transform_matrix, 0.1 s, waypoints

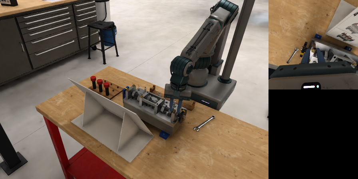R 530 102 174, 0 0 -100, 47 -88 0, 23. Base. Camera 1190 402 783, -63 -52 -58, -64 77 0
matrix: 0.882 0.471 0.004 0.530 0.471 -0.882 -0.001 0.102 0.003 0.003 -1.000 0.174; gripper: 0.023
base: 0.000 0.000 0.000

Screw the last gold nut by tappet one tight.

matrix: 0.579 0.815 0.004 0.530 0.815 -0.579 0.000 0.101 0.002 0.003 -1.000 0.174
base: 0.000 0.000 0.001
